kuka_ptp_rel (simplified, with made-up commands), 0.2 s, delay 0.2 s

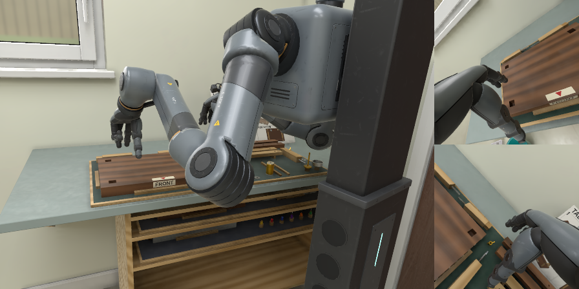R joints 16 3 -41 113 -13 -95 43, 505 -7 161, 0 0 -100, 100 0 0, 96, tips 17 -13 122, 29 106 123, 6 107 125, -18 107 121. L joints -30 34 13 144 33 -75 13, 384 366 158, 0 0 -100, -100 0 0, 96, tips 17 12 122, 29 -105 124, 6 -106 125, -13 -41 67. Torso joints 710. Base. Camera -419 670 432, 76 -58 -29, -60 -80 4

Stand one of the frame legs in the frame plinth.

R: PTP_REL {A1 -0.11, A2 0.05, A3 -0.04, A4 0.22, A5 -0.05, A6 -0.05, A7 -0.01}
L: PTP_REL {A1 10.92, A2 5.02, A3 -7.85, A4 -5.35, A5 -3.51, A6 -3.82, A7 2.81}
L: GRIP(67.2)
L: SET_thumb({thumb_x 0.1, thumb_y -6.3, thumb_z -0.2})
L: SET_index({index_x -0.8, index_y 8.0, index_z 0.2})
L: SET_middle({middle_x 0.0, middle_y 7.8, middle_z 0.0})
